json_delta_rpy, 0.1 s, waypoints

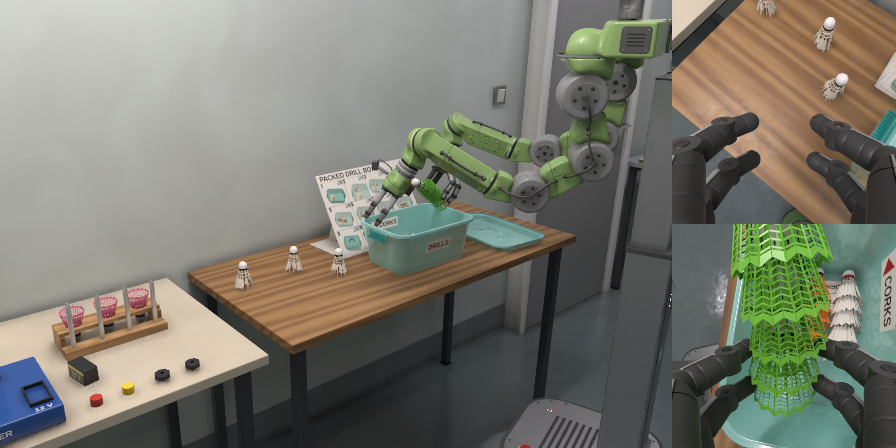R 551 9 212, -2 49 -87, 98 -18 -13, 45, tips 18 -30 146, 18 31 146, -18 32 146, -18 -32 146. L 562 397 252, 50 17 -85, 33 -94 0, 42, tips 19 29 146, 18 -29 147, -18 -29 146, -18 29 147. Base. Camera -311 1829 791, 55 -77 -32, -82 -57 -1

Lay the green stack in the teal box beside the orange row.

{"right": {"position": {"x": 1.5, "y": 8.3, "z": 0.4}, "rotation": {"roll": -1.1, "pitch": 0.5, "yaw": 0.5}, "grip": 0.24, "thumb": {"thumb_x": 0.0, "thumb_y": 3.3, "thumb_z": -0.7}, "index": {"index_x": 0.0, "index_y": -5.7, "index_z": -1.1}, "middle": {"middle_x": 0.0, "middle_y": -7.3, "middle_z": -1.1}, "ring": {"ring_x": 0.0, "ring_y": 7.3, "ring_z": -1.1}}, "left": {"position": {"x": -0.2, "y": -0.1, "z": 0.3}, "rotation": {"roll": 0.1, "pitch": -0.1, "yaw": 0.0}, "thumb": {"thumb_x": 0.0, "thumb_y": -0.1, "thumb_z": 0.0}, "index": {"index_x": 0.0, "index_y": 0.3, "index_z": -0.1}, "middle": {"middle_x": 0.0, "middle_y": 0.4, "middle_z": -0.5}, "ring": {"ring_x": 0.0, "ring_y": -0.4, "ring_z": -0.5}}, "base": {"forward": -0.2, "left": -0.5, "turn_left": 0.0}}
